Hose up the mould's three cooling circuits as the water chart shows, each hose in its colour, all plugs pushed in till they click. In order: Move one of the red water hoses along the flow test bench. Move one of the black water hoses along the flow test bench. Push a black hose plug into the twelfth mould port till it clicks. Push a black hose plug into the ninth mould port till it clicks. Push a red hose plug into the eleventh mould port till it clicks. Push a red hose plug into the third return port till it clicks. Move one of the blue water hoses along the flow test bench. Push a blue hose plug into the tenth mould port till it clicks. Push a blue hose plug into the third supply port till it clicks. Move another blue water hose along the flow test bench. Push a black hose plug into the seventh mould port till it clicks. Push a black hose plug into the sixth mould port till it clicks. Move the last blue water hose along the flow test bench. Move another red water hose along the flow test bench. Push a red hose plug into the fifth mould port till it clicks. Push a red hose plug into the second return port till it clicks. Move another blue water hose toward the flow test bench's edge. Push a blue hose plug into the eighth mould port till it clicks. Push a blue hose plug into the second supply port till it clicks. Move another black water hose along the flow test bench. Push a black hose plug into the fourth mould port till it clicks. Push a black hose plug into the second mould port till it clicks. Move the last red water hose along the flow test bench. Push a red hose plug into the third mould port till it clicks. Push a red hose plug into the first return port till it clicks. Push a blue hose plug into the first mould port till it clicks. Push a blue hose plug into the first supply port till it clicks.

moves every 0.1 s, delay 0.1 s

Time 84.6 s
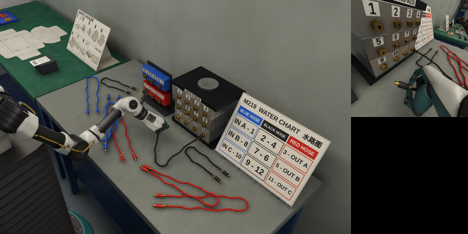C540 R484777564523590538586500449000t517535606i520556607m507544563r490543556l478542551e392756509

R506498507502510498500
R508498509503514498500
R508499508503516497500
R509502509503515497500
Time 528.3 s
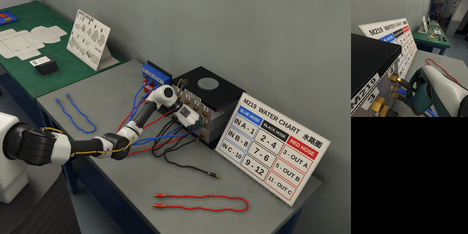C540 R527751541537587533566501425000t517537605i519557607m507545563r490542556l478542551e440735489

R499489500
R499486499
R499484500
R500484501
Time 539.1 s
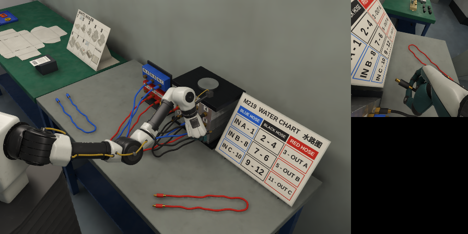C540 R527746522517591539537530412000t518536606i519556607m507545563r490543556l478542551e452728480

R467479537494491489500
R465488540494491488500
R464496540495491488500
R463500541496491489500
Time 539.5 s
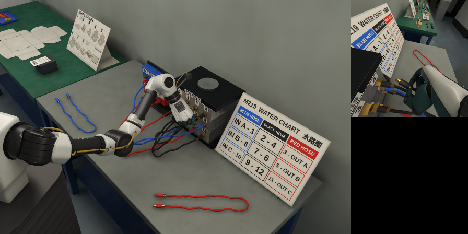C540 R514740539528590534552515416000t518537606i519556607m507545563r490543556l478542551e439732492

R464506539497492489500
R467510537497492490500
R478517531498493491500
R490521526499494493500
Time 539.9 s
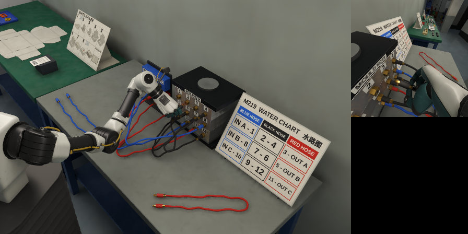C540 R502744554537587533563503422000t518537606i519556607m507545563r490543556l478542551e426736499

R500518518499496496500
R505509511500499498500
R504503506
R502501503
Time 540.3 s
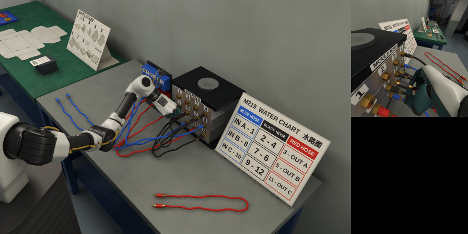C540 R503750560539586533565500424000t518537606i519556607m507545563r490543556l478542551e424735501

hold
hold
hold
R502497500500502500500
R505497502500504500500
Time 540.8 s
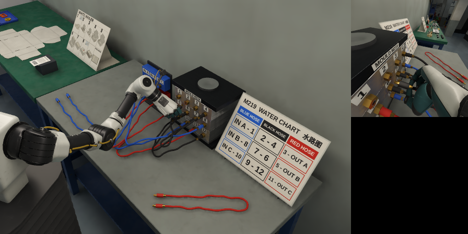C540 R504751561539586534565500424000t518537606i519556607m507545563r490543556l478542551e424734502

R506496503500504500500
R504496503500503500500
hold
hold
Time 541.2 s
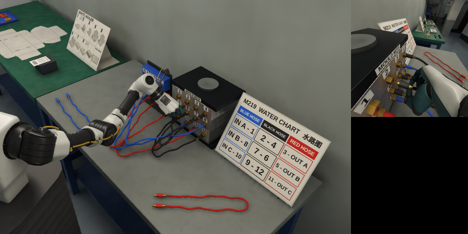C540 R507750562540586531562500421000t518537606i519556607m507545563r490543556l478542551e426729504

hold
hold
hold
R497497498
R496496497
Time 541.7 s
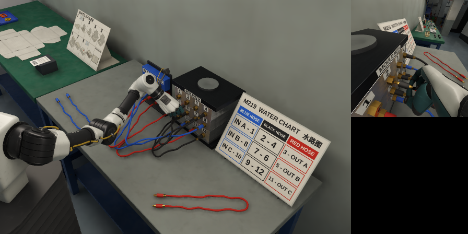C540 R506750562540586532562500421000t518537606i519556607m507545563r490543556l478542551e426729504

R498496498
R500497500
R502497502
R502497502
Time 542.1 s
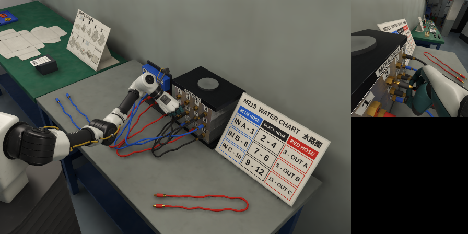C540 R507749562540586532562500421000t518537606i519556607m507545563r490543556l478542551e426729504

R502496503
R502496503
R501494502
R500492502
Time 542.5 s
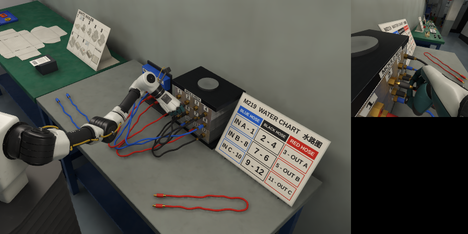C540 R508749563540586531561500421000t516537605i519556607m507545563r490543556l478542551e426727505

R499490503
R499489504
hold
hold
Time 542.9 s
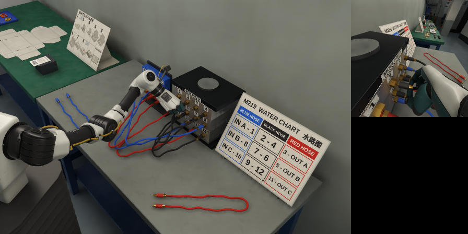C540 R508746563540586531561500421000t516538606i519556608m507545563r490543556l478542551e426725506

Ri504482489
hold
hold
R498494503
R498493504
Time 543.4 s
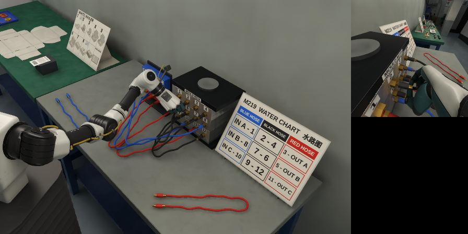C540 R507746563540586531561500421000t516538606i519556608m507545563r490542556l478542551e426725506

R499493506
R501494508
R503494510
R504494512
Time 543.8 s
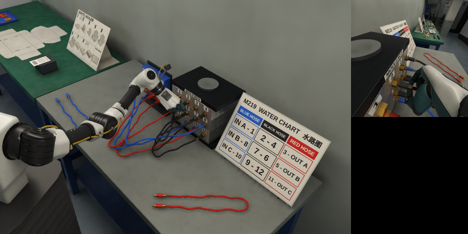C540 R508746564540586530561500420000t516538606i518557608m507545563r490542556l478542551e427722507

R504494513
R503495512
R504495512
hold
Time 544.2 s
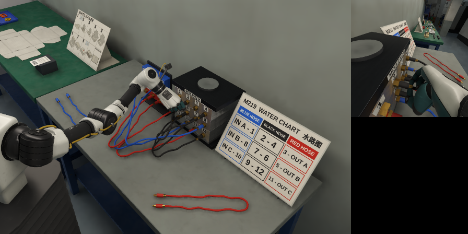C540 R508746565540586530560500420000t516539606i518557608m507545563r490542556l478542550e427718509

R503495507
R501496503
R501496503
hold
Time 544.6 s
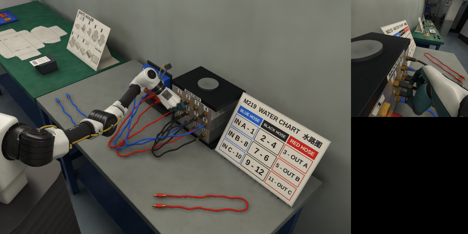C540 R508746565540586531561500420000t516538606i518557608m507545563r490542555l478542550e427721508

hold
hold
R500497502t504515490i504482489l500500501
R498497500t503507495i502491494m500499504r500500503l501499503
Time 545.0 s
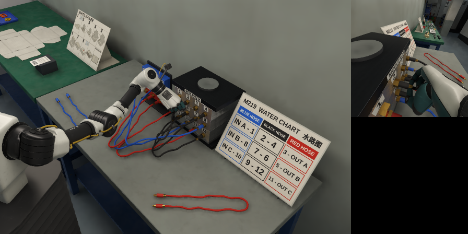C540 R508746565540586531561500421000t516538606i518557608m507545563r490542555l478542551e427722508

R498497499t501495499i500504498m500499506r500498508l501497507
R497495499t501490501i499510500m500498508r500499506l500498504
R495486496500498500500t501489502i499511500m500499508r500499504l500499505
R494478493500495500500t500491502i499508500r500500504l500500504
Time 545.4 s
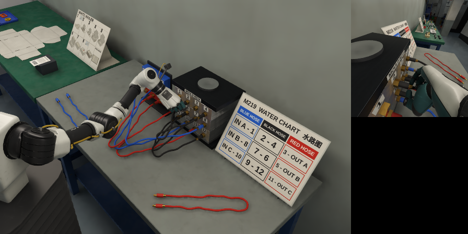C540 R507744565540586532562500422010t518529607i518566608m507543572r490541562l478539557e426724507

R497475490499491501500t500497500i500502500l501499502
R499476489498487502500l501500501
R502481489497485503500r500500502
R505485489497483503500r500500501
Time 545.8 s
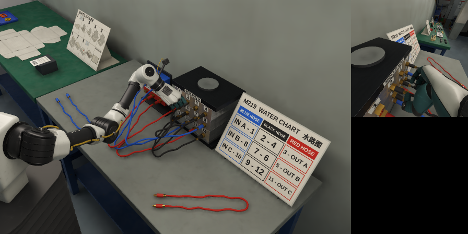C540 R507735561532588536574500433015t518526607i518568607m507543574r490541565l479539559e429728503

R508489488496483503500
R509490488496484502500
R511489486496484502500
R512489485497485502500
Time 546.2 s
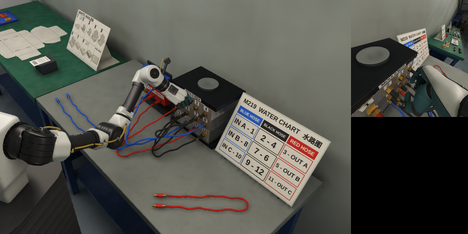C540 R511732556519591537588500453015t518526607i518568607m507543574r490541566l479539559e435730497

R513488483497488501500
R512488483498491501500
R507491489499494500500
hold
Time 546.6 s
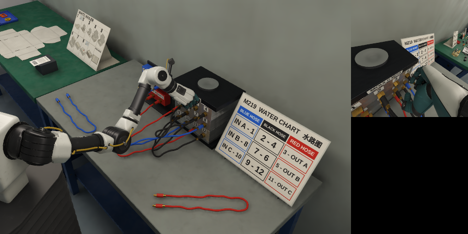C540 R516728550513592536594500466015t518526607i518568607m507543574r490541566l479539559e442730492

R498498499500500500500
R498498500
hold
B498496495
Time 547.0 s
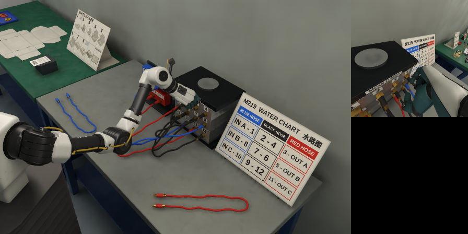C540 R516728550513592536594500466015t518526607i518568607m507543574r490541566l479539559e442730492

B495488487
B492479478
B489472470
B486466464
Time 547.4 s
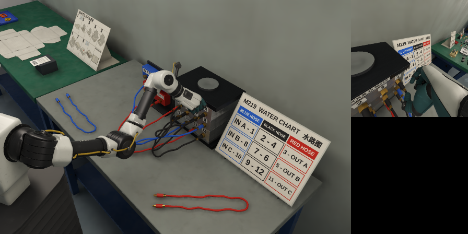C540 R527728534515592535592500460015t518526607i518568607m507543574r490541566l479539559e450730480

B484462460
B483460457
B483461456
B484463459
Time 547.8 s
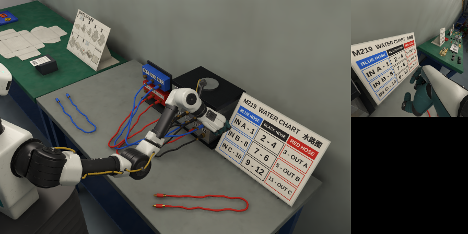C540 R549728498519592533586501449015t518526607i518568607m507543574r490541566l479539559e465730454

B485466463
B488471469
B491479477
B495487485
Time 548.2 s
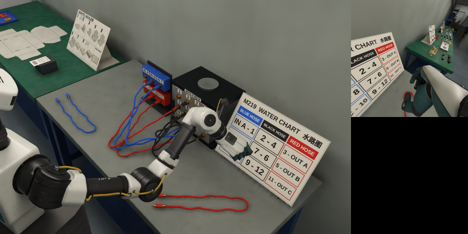C540 R562728470522592532581501442015t518526607i518568607m507543574r490541566l479539559e474730435

hold
hold
hold
hold
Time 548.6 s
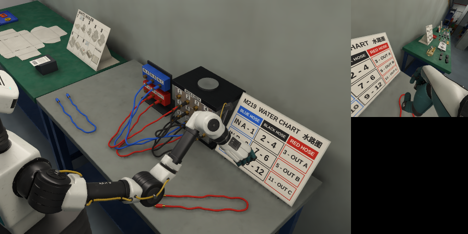C540 R562728468523592531581500441015t518526607i518568607m507543574r490541566l479539559e475730433

hold
hold
hold
hold
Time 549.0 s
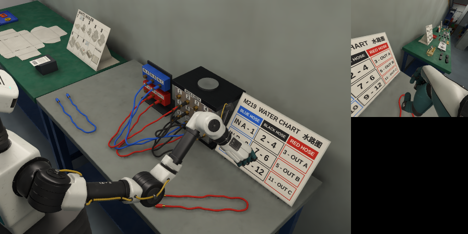C540 R563728467523592531580500441015t518526607i518568607m507543574r490541566l479539559e475730432

R502511497499497500500
R508526492499494501500
R513539487498490502500
R515544486497486501500
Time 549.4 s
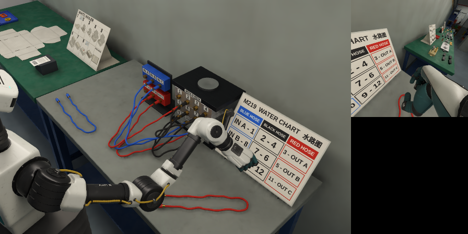C540 R566738465518593531585501447015t518526607i518568607m507543574r490541566l479539559e476733426

R514545487496483501500
R513542489495482501500
R512540489495481501500
R511538490496482501500
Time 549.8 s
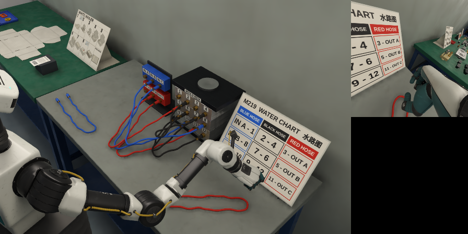C540 R572757459509596528596500471015t518526607i518568607m507543574r490541566l479539559e477737416

R510537491496484501500
R508533493497486500500
R504526496498491499500
R501519497499495499500
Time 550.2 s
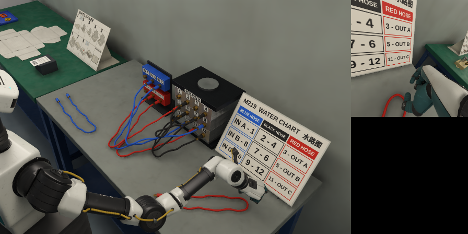C540 R576772456502597525600500490015t518526607i518568607m507543574r490541566l479539559e477738413

R499510499
R499505499499499500500
hold
hold
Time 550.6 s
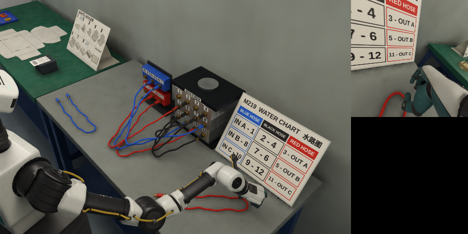C540 R576776456502597524600500492015t518526607i518568607m507543574r490541566l479539559e477738413

hold
R497511505t500503500i500497500
R496524510t500504499i500497499m500500499r500500499
R496530510t500503500i500497500m499500500r500499500
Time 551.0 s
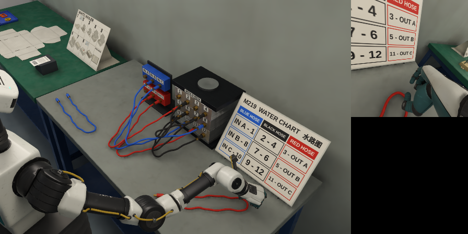C540 R576781458501597524600501493011t518528606i518566607m507543574r490541566l479539559e476738416

R498525505501500499500t500504499i500496499m500500499r500500499l500500499
R498520502t500500501i500499501m500500501r500500501l500500501
R498513500t500502499i500497499m500500499r500500499l500500499
R498504500t500498500i500501500m500500501r500500501l500500501
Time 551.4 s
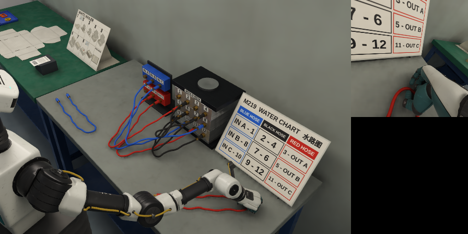C540 R576791460502597525600500493008t518531606i518563607m506543574r490540566l479539559e475738419

Ri500501500
hold
R498499499t500498501
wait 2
Rt499504501i500496501
hold
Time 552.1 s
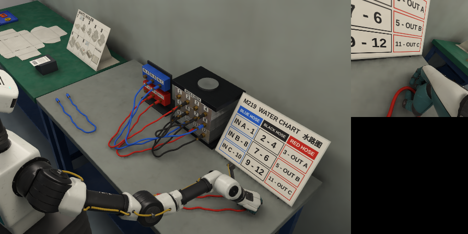C540 R576791460502597525600500493009t518530606i518564607m506543574r490540566l479539560e475738419

Ri501495500
Rt500502500i501495500
Rt500502500i500495500
Rt500498500i500495500
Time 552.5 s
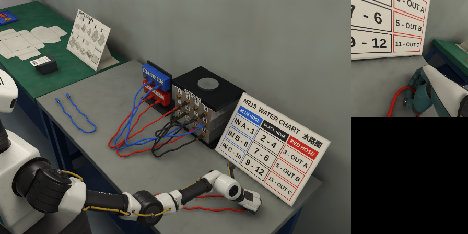C540 R576791460502597525600500493002t517534606i519558608m506543574r490540566l479539560e475738419

Rt500496500i500495500
Ri501495499
Ri501495499
Ri501495499
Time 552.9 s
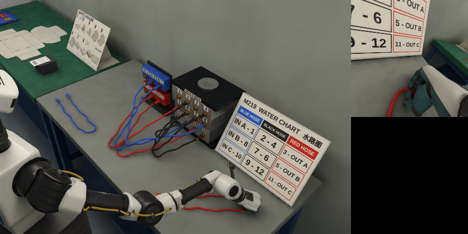C540 R576791459502597525600500493002t518531606i519553608m507543574r490540566l479539560e475738419

hold
Rt500501500i500499499
Rt500508497i501494495m500500498r500500498l500500498
Rt501515494i502488491m500500497r500500497
Rt502518491i504483488m500500497r500500497l501500497
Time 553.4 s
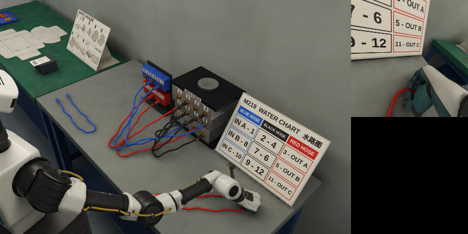C540 R576791460502597525600500493000t518533606i519552608m507543573r490540565l479539559e475738419

Rt502518490i504482487m500500497r500500497
Rm500500497r500500497l501501497
Rt502518489i504481486m500500497r500500497
Rm500500497r500500497l500500498
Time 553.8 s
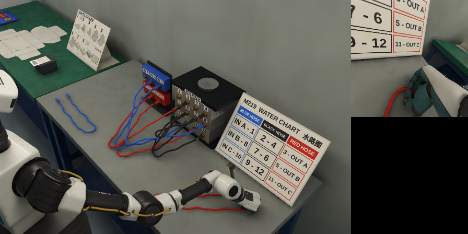C540 R576791460502597525600500493000t518534606i519552608m507543569r490540561l479540556e475738419

Rm500500497r500500497l500500498
Rm500500497l500500498
Rm500500497r500501498l500501498
R498495500l500501498
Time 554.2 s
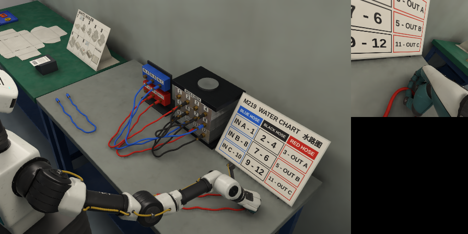C540 R576791459502597525600500493000t518534606i519552609m507543565r491540558l479540553e475738419

R497485500499500499500t502518489m500501498r499501499
R496472500499500498500t502517490i504482487r499501499l500501499
R493459500500500496500t501513493i503486490m500501498r500501498l500501499
R489451500500500495500t500509495i502489493m500501499
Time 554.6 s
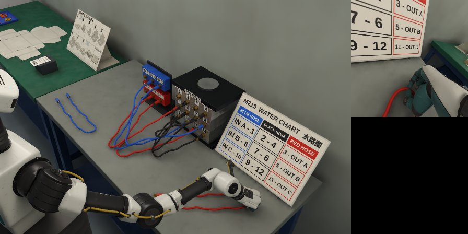C540 R575784460504597524600498493000t518534607i519552609m507544563r490541557l478541551e474741415

R486447500500500493500t501511494i503487491r500501499
R484446501499500492500t501513492i503485489
R481446501499500492500t501515491i503484488r499501500
R479447502500499492500t502517490i504483487
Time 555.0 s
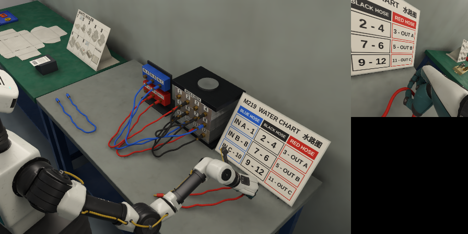C540 R570762460514596523599487492000t518534607i519551609m507545562r490542556l478542551e473744409

R477447501500499492500t502519488i504481485
R474448501499500492500i504481484
R472449502499500492500t502520488
R471451503499500492500
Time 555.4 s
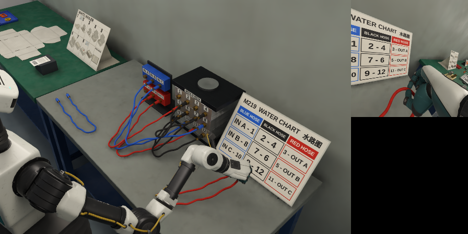C540 R560741460526594522597475493000t518534607i519551609m507545562r490543556l478542551e472745407

R470451502500500492500
R469452502500500493500
R468452502499500493500
R467453503499500494500
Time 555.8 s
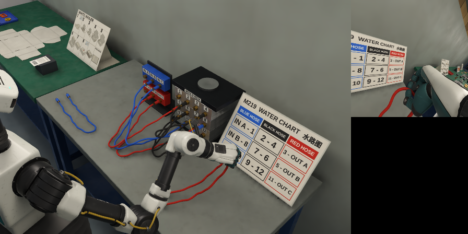C540 R549722461536591522593465493000t518534607i519551609m507545562r490543556l478542551e470745414

R466453503500500495500
R465454503500500496500
R464455503499499497500t502518489i504482486
R463455503499500497500t502519488i504481485
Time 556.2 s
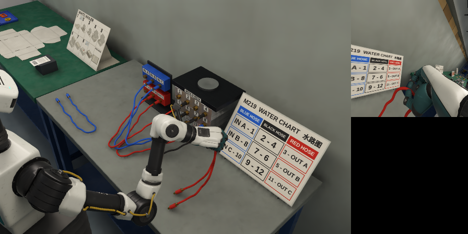C540 R535703462543588522590458493000t518534607i519551609m507545562r490543556l478542551e467741430

R464456503500500497500i504481484
R463455502500500497500
R464457502
R465460502500500498500
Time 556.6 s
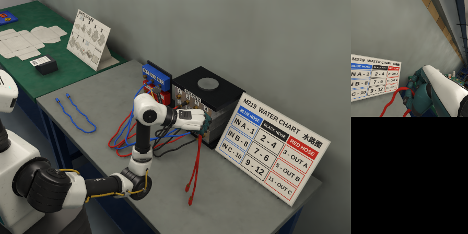C540 R521686463546586521589454493000t518534607i519551609m507545562r490543556l478542551e461730451

R469464502t502520487
R478474501
R489486500
R496496500499500500500
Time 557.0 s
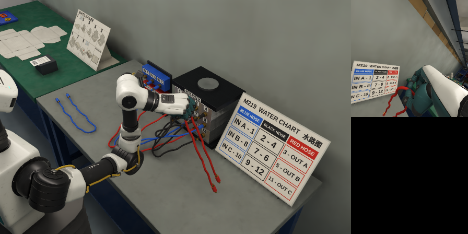C540 R510673464547585521588453493000t518534607i519551609m507545562r490543556l478542551e456720461

R499499500
hold
hold
hold
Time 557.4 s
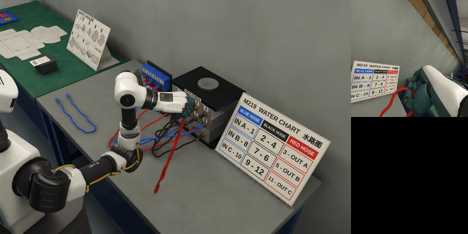C540 R510674464547586521588453494000t518534607i519551609m507545562r490543556l478542551e455720461

hold
hold
hold
hold
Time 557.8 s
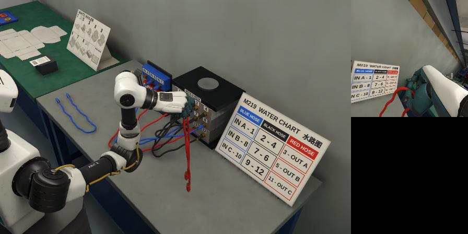C540 R510673464547586521588453494000t518534607i519551609m507545562r490543556l478542551e455720461

hold
hold
hold
hold
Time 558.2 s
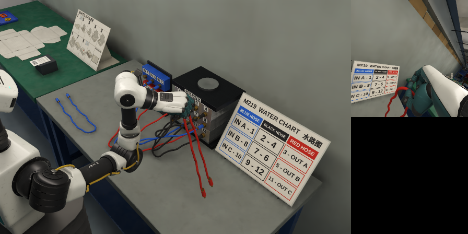C540 R510673464547586521588453494000t518534607i519551609m507545562r490543556l478542551e455720461

hold
hold
hold
hold
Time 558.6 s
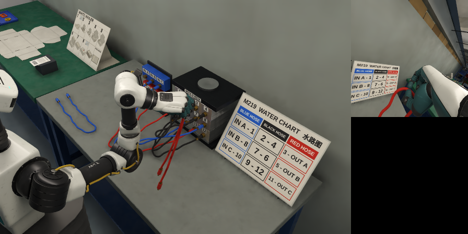C540 R510673464547586521588453494000t518534607i519551609m507545562r490543556l478542551e455720461

hold
hold
hold
hold
